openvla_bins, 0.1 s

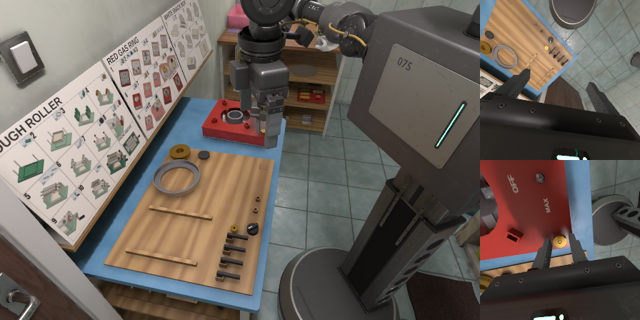R 98 -122 1149, 1 73 68, 98 14 -16, 33. L 31 -70 501, 0 73 69, 33 65 -69, 110. Base. Camera 779, 0 -73 -69

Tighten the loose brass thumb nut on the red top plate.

129 128 128 128 99 101 77 128 128 128 128 128 128 255 128 128 128
